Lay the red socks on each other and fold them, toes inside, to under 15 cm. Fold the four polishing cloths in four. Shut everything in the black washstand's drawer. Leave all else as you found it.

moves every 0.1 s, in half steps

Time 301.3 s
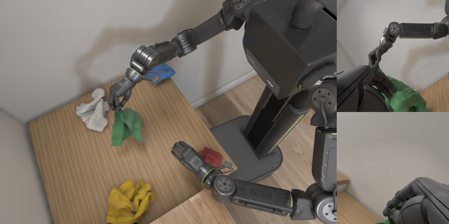C561 R445674347474583450429449451000t510547599i519542604m502549606r489541602l477543592e504690435 L498705317454570555551571452039t512486605i517434606m503434605r489434602l477432592e601688268

R538430565484520498500 L503494508504504506500
R540432566484518498500 L503496508504504506500
R541434564484518498500 L503494508505504504500
R543448568487516499500 L504494510505504504500
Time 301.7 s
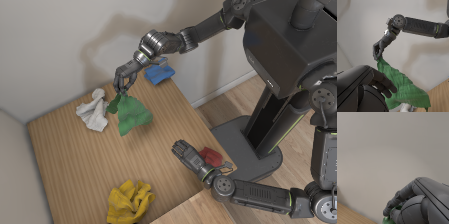C561 R451663357470578446424446463000t510547599i519542604m502549606r489541602l477543592e506691440 L499704319454567558548574453040t512487605i517434606m503434605r489434602l477432592e601689270

R549464570488514502500 L504492510505504504500
R552476573490512502500 L506492511505504504500
R551482571490510502500 L504492510
R537488552 L505494509503502503500
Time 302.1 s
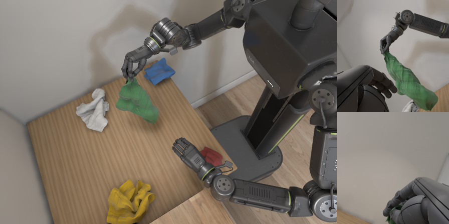C561 R459659368465575443423443472000t510547599i519542604m502549606r489541602l477543592e511694448 L499703320453565560546576454040t512487605i517434606m503434605r489434602l477432592e601691271

R523494529 L502496505
hold
hold
hold
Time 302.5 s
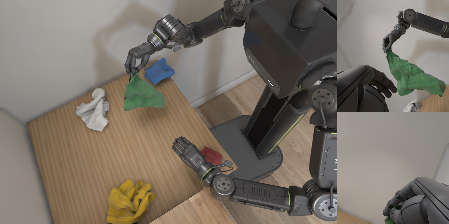C561 R460659371465574443423443473000t510547599i519542604m502549606r489541602l477543592e513694451 L499703320453564561545577454040t512487605i517434606m503434605r489434602l477432592e601691271

hold
hold
hold
R502500501
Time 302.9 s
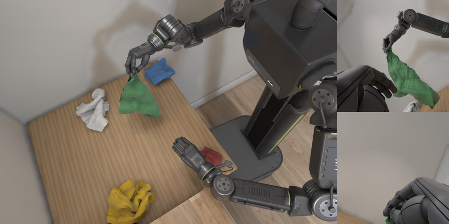C561 R460659371465574443423443473000t510547599i519542604m502549606r489541602l477543592e513694451 L499703321453564561545577454040t512487605i517434606m503434605r489434602l477432592e601691271

hold
R500500500
hold
hold
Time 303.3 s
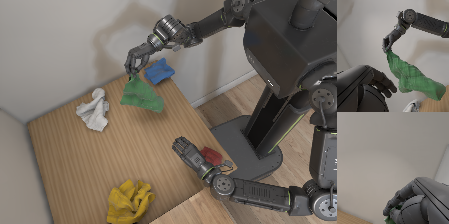C561 R460659371465574443423443473000t510547599i519542604m502549606r489541602l477543592e513694451 L499703321453564561545577454040t512487605i517434606m503434605r489434602l477432592e601691271

hold
hold
hold
hold
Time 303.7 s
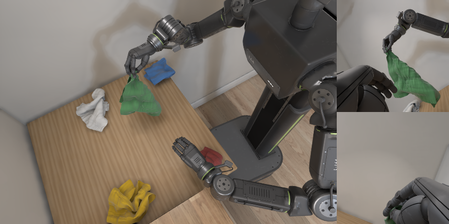C561 R460659371465574443423443473000t510547599i519542604m502549606r489541602l477543592e513694451 L499703321453564561545577454040t512487605i517434606m503434605r489434602l477432592e601691271

hold
hold
hold
hold
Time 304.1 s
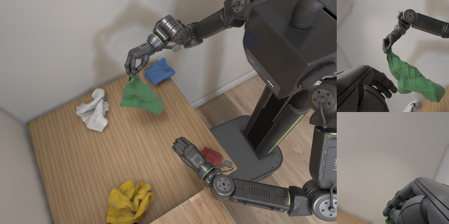C561 R460659371465574443423443473000t510547599i519542604m502549606r489541602l477543592e513694451 L499703321453564561545577454040t512487605i517434606m503434605r489434602l477432592e601691271

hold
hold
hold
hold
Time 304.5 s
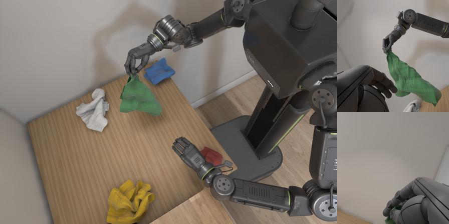C561 R460659371465574443423443473000t510547599i519542604m502549606r489541602l477543592e513694451 L499703321453564561545577454040t512487605i517434606m503434605r489434602l477432592e601691271

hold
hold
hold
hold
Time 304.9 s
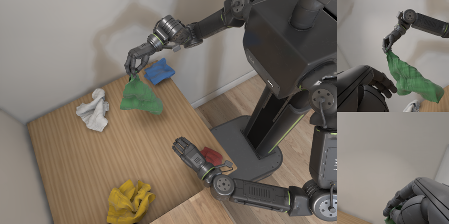C561 R460659371465574443423443473000t510547599i519542604m502549606r489541602l477543592e513694451 L499703321453564561545577454040t512487605i517434606m503434605r489434602l477432592e601691271

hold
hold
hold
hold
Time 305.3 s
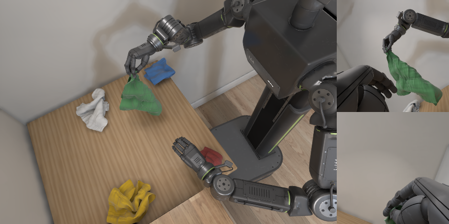C561 R460659371465574443423443473000t510547599i519542604m502549606r489541602l477543592e513694451 L499703321453564561545577454040t512487605i517434606m503434605r489434602l477432592e601691271

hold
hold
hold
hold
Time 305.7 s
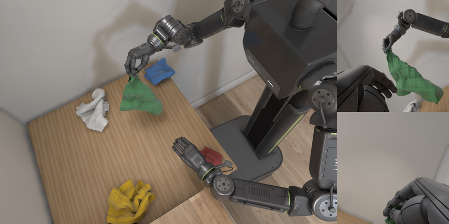C561 R460659371465574443423443473000t510547599i519542604m502549606r489541602l477543592e513694451 L499703321453564561545577454040t512487605i517434606m503434605r489434602l477432592e601691271

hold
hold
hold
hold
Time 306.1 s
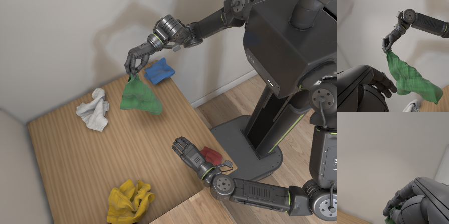C561 R460659371465574443423443473000t510547599i519542604m502549606r489541602l477543592e513694451 L499703321453564561545577454040t512487605i517434606m503434605r489434602l477432592e601691271

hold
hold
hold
R505500493501486503500 L503498493500502500500
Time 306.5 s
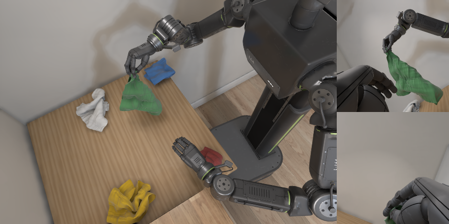C561 R460659370465574443423443472000t510547599i519542604m502549606r489541602l477543592e513694451 L499703320453564561545577454040t512487605i517434606m503434605r489434602l477432592e601691271

R509500484500472504500 L502498486500506500500
R511500479501462507500 L502498479500508500500
R512498477501456507500 L501498477500508500500
R513498475501454507500 L500498474499508502500
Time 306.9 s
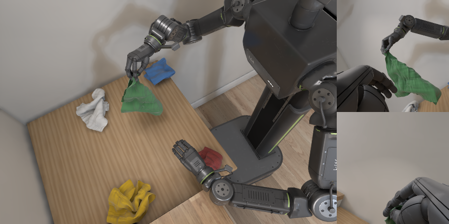C561 R462659367475574438432441457000t510547599i519541604m502549606r489541602l477543592e512692454 L499702317456564563543577452040t512487605i517434606m503434605r489434602l477432592e600691271

R511498474501454509500 L500498474499508502500
R511498474501454509500 L502498475500508500500
R511498474501454509500 L502500475500508500500
R511496474501454507500 L501500477500508500500
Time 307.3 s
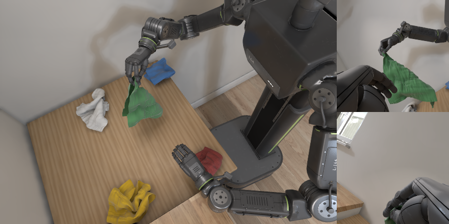C561 R464659362488574434448439441000t510547599i518540603m502549606r489541602l477543592e510688457 L499703313458564565541577451040t512487605i517434606m503434605r489434602l477432592e599690271

R511498474501454507500 L501500477500508500500
R511498474501454507500 L500498474500508500500
R511498472501454509500m502487494 L500498474500508500500
R511496472501454509500 L500498474500508500500
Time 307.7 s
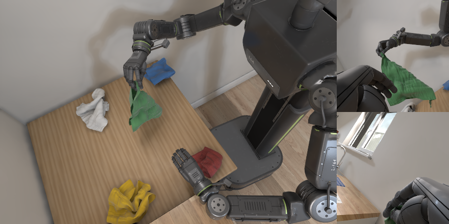C561 R465659358501575433467438429000t510547599i518540603m502550606r489541602l477543592e506684454 L499703309461564567539577449040t512487605i517434606m503434605r489434602l477432592e597690270

R512498470501454509500 L501498477500508500500
R512496470501454507500 L501498477500508500500e481488494
R514496471501454507500 L501500477500508500500
R513496473502454510500 L502498475500508500500
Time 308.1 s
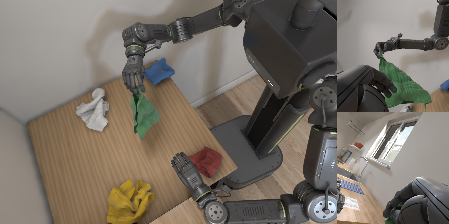C561 R467659353515576436488437423000t510547599i518539603m502550606r489541602l477543592e501683447 L499702305464564568536577447040t512487605i517434606m503434605r489434602l477432592e594689270

R514498471502454510500 L502498475500508500500
R512498470502454510500e467466449 L501498477498508499500
R511498472501456507500e466458456 L501498477498508499500
R508498482502468505500e473464471
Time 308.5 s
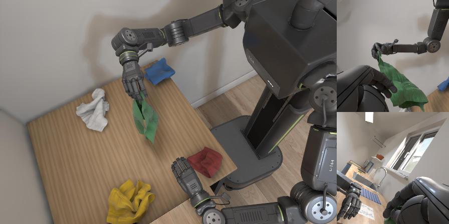C561 R469659348526577442510438422000t509547599i518539603m502550606r489541602l477543592e497678439 L499702301467564569534577446040t512487605i517434606m503434605r489434602l477432592e592687269

L501498492
hold
hold
hold
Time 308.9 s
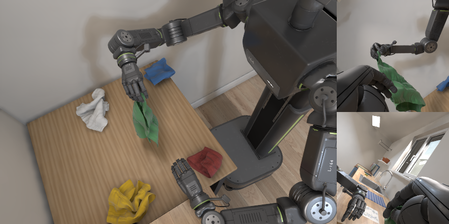C561 R470659348529578444515439422000t509547599i518539603m502550606r489541602l477543592e495676437 L499702300468564570534576445040t512487605i517434606m503434605r489434602l477432592e591687269

hold
R502498501
hold
hold
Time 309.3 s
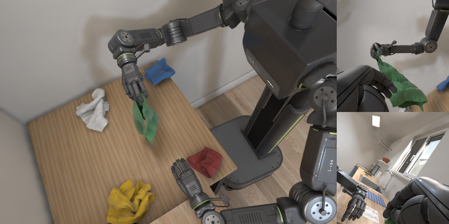C561 R470659347529578444515439422000t509547599i518539603m502550606r489541602l477543592e495676437 L499703300468564570534576445040t512487605i517434606m503434605r489434602l477432592e591687269

hold
hold
hold
hold
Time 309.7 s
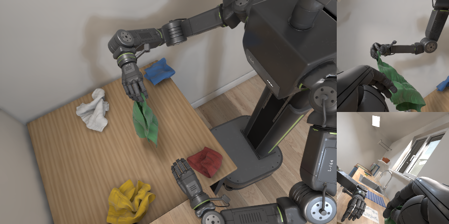C561 R470659347529578444515439422000t509547599i518539603m502550606r489541602l477543592e495676437 L499703300468564570534576445040t512487605i517434606m503434605r489434602l477432592e591687269

hold
hold
hold
hold
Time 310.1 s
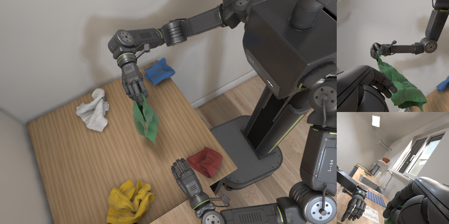C561 R470659347529578444515439422000t509547599i518539603m502550606r489541602l477543592e495676437 L499703300468564570534576445040t512487605i517434606m503434605r489434602l477432592e591687269

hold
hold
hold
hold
